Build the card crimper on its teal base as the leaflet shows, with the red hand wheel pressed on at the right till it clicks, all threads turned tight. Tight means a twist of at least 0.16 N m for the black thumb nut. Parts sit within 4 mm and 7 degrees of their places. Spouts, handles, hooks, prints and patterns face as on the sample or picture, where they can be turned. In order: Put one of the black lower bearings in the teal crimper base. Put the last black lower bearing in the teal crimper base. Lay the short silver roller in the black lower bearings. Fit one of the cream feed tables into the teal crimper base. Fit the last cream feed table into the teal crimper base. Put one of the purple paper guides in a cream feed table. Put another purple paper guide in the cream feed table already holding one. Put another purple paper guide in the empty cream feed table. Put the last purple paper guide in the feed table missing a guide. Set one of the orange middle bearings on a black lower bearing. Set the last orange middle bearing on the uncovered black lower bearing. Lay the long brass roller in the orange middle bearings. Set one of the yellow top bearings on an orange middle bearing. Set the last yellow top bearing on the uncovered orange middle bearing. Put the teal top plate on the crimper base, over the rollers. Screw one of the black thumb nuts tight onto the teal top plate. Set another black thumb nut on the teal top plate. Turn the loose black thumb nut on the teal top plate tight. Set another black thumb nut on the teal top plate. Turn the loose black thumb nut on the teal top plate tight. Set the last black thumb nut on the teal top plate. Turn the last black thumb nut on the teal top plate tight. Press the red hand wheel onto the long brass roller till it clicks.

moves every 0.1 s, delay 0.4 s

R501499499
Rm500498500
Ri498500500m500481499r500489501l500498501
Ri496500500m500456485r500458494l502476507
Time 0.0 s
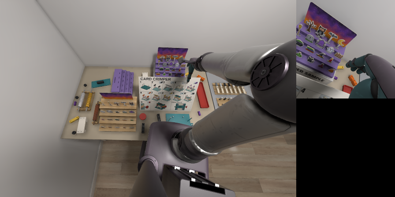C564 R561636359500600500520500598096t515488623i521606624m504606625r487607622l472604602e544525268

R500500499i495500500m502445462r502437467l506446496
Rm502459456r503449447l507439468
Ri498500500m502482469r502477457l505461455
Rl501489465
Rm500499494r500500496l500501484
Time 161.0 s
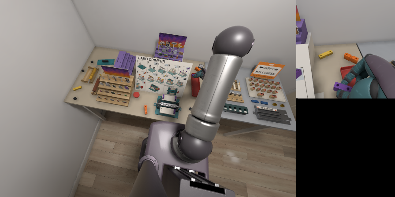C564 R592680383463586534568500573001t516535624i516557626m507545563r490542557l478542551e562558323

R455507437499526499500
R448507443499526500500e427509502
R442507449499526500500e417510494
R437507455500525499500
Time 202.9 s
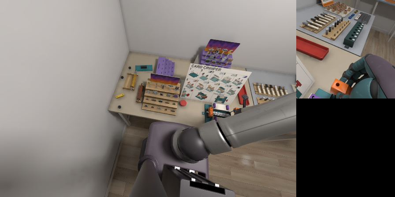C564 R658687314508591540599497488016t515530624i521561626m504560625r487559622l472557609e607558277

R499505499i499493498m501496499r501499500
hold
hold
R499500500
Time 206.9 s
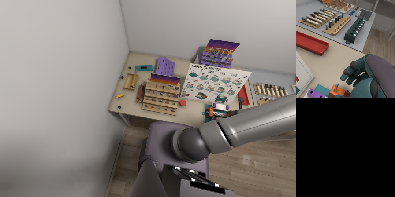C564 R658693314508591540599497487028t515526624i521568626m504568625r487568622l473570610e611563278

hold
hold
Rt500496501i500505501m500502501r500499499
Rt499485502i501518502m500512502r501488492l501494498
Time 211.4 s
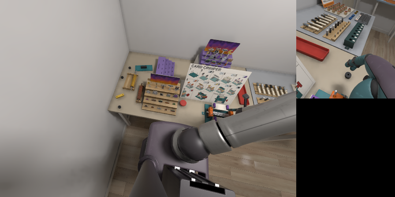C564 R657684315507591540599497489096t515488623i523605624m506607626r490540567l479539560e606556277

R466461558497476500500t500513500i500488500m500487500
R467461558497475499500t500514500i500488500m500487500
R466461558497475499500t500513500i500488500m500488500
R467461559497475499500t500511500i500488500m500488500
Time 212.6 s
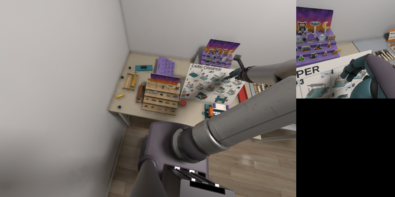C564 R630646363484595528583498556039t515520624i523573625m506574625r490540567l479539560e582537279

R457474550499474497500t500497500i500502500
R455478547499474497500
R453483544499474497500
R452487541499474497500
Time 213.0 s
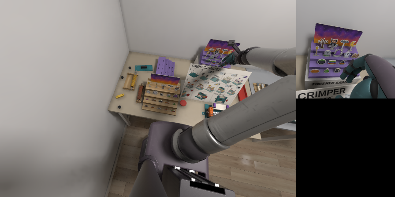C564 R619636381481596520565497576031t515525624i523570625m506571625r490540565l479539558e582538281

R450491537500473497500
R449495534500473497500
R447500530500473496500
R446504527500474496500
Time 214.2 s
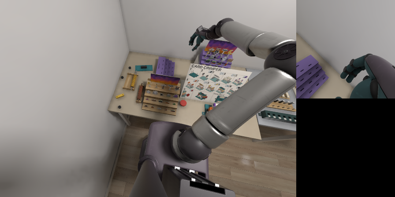C564 R572633412483599501486497599037t515521624i523572625m506573625r490540566l478539559e589553300

R435541494501475497500
R436542491501476497500
R436543490502477497500
R436543489502477498500
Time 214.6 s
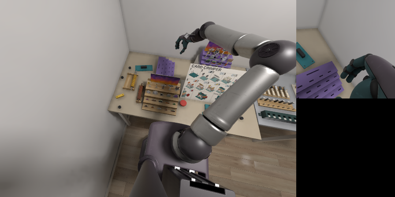C564 R552643414488599496459499591037t515521624i523572625m506573625r490540566l478539559e588559309

R437544489502478498500
R437544489502477498500
R438544489503477498500
R437544488503477498500
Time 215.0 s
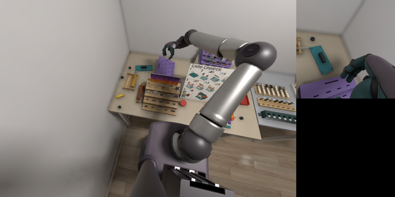C564 R533656412492600494437500578037t515521624i523572625m506573625r490540566l478539559e585567318

R437544488503478498500e474543529
R437544488503478499500e470545528
R438544488503477499500
R439544488503477499500
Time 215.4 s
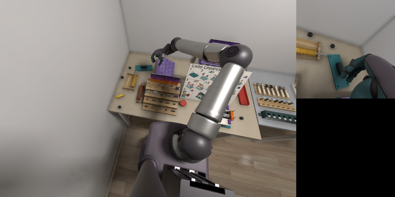C564 R514670409496600495420500560037t515521624i523572625m506573625r490540566l478539559e580577328

R441542489503478499500
R446538489503480499500
R458530491502485499500
R470521493502489500500
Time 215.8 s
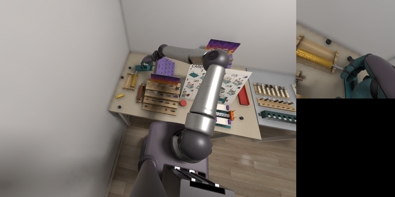C564 R494683406499600497408500539037t515521624i523572625m506573625r490540566l478539559e571590336

R483512496
hold
hold
hold
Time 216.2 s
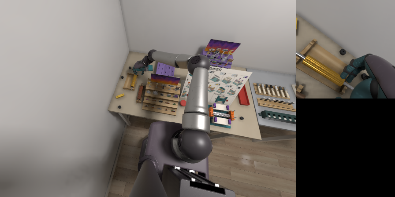C564 R479695403501600499402501519037t515521624i523572625m506573625r490540566l478539559e559602342

hold
hold
hold
hold
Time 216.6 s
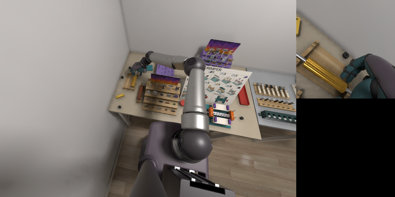C564 R475697403500600500401500516037t515521624i523572625m506573625r490540566l478539559e556606343

R502498499
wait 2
R497503495t500498500i500502500m500502500
R492508492500501500500
R482517486500502500500
R476524482500503500500
R477529482
R483530486500502500500
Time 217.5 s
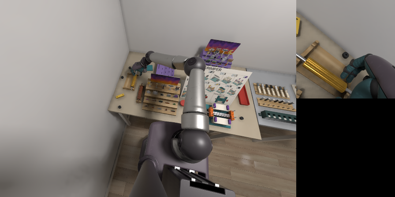C564 R475697403500600500401500516037t515521624i523573625m506573625r490540566l478539559e556606343

R491527492
R496521496
R499514498
hold
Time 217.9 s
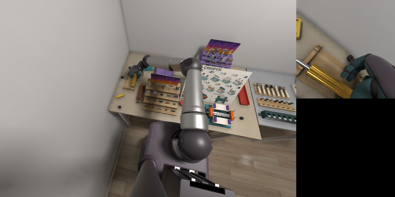C564 R469704399500600500402500518040t515519624i524574625m506574625r490540566l478539559e552608343

hold
hold
hold
Rt500505500i500496500m500495500
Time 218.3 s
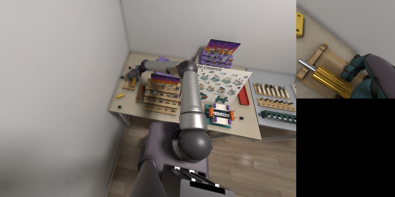C564 R467711397500600500402500519040t515519624i524574625m506574625r490540566l478539559e550613344

hold
Ri500496500m500495500
Rt500504500i500496500m500495500
Ri500496500m500495500
Rt500503500i500496500m500495500
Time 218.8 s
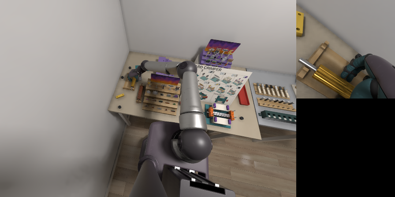C564 R467712397500600500402500519039t515520624i523574625m506574625r490540566l478539559e549614344

Rt500503500i500496500m500494500
Rt500499500i500496500m500500499
Ri500495500
Rt500504499i500499499m500496498
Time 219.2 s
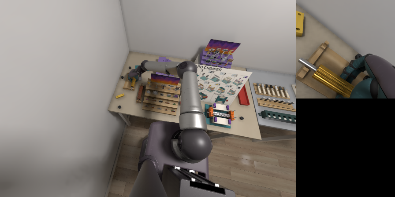C564 R467712397500600500402500519027t515526624i523568625m506567626r490540566l478539559e549614344

Rt501515497i499496499m500491498r500500498l501500498
Rt502524493i499492497m500488496r500500497
Rt502526492i499490497m499488496l501500497
Ri499489497m499487495r500500497
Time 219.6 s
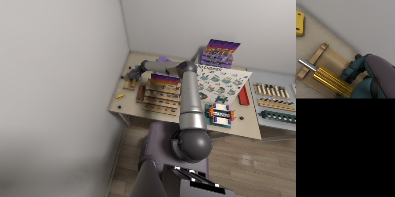C564 R467712397500600500402500519026t515524624i524564626m506565625r490540566l478539559e549614344

Rr500500497l501500498
Rl500500498
Rr500500497l500500498
hold
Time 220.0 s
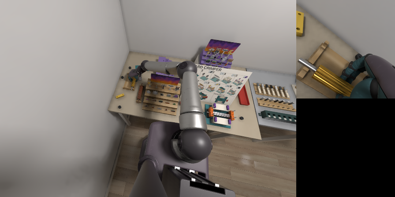C564 R467712397500600500402500519021t515527624i524564625m507563625r490540563l479539557e549614344

Rr499501497l500501498
R501497499
R501492499
R501483499r500501499l500501499
R501466499
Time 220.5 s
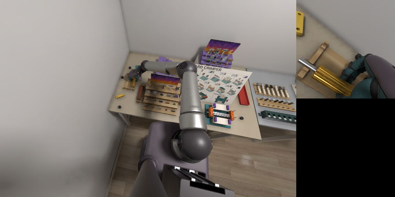C564 R467712397500600500402500519021t515527624i524563625m506563625r491540559l479539554e549614344

R501448498
R502431498m499487494r500501499l500501499
R505423496500501500500e514447492
R511421494500503500500
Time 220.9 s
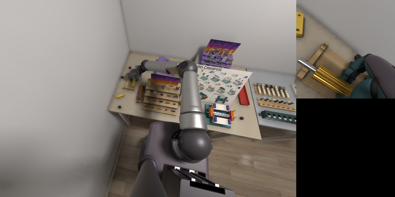C564 R467710397500600500402500519021t515527624i524563625m506563626r490541557l478541552e550613343

R519423490500505500500
R530427485500508500500
R540434480500510500500
R550443475499513500500
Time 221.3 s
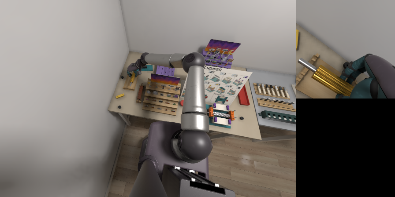C564 R467691397500600500402500519021t515527624i524563625m506563625r490542556l478542551e553599342

R558453471499514500500
R563461469499516500500
R567468467500517500500
R568471467500518500500
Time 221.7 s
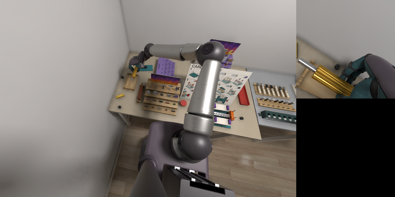C564 R476670393500600501404500528021t515527624i524563625m506563625r490542556l478542551e561580336

R569474466500518500500
R569475466499517500500
R569477466499517500500
R570479466499518500500
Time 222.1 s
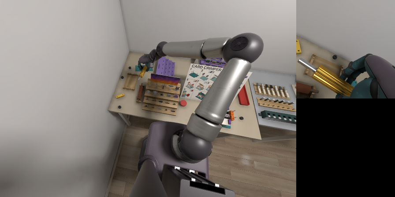C564 R495658384500600501410499543021t515527624i524563625m506563625r490542556l478542551e573563322

R571481465499518500500
R571485465499518500500
R571489465499518500500
R571494465500519500500
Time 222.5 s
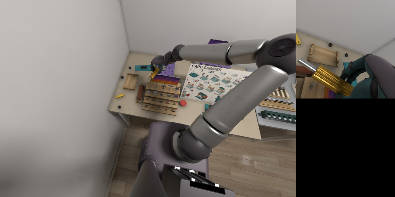C564 R516651374499600500420499560021t515527624i524563625m506563625r490542556l478542551e584551304

R572498465500519500500
R571502465500519500500
R571505465499518500500
R571510465499518499500
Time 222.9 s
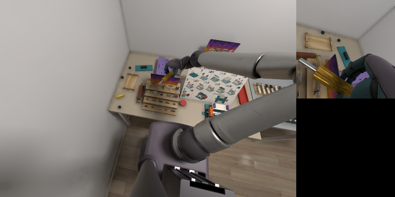C564 R537647364499600500433499574021t515527624i524563625m506563625r490542556l478542551e590544284

R570514466499518500500
R569518466500518500500
R567522466500518500500
R566526466500517500500
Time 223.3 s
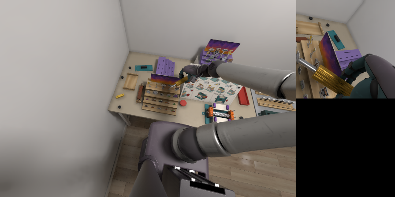C564 R559648353499600500449499586021t515527624i524563625m506563625r490542556l478542551e594542266

R565528468500517499500
R565531468499517499500
R564532468499517499500
R563534468499517500500t503524492m500486493r500501500
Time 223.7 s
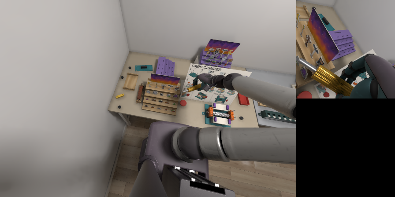C564 R580654343499600500466499594021t515527624i524563625m506563625r490542556l478542551e598545252

R563534469500516500500
R563534469500516500500
R563534469500516499500
R563534469500517499500
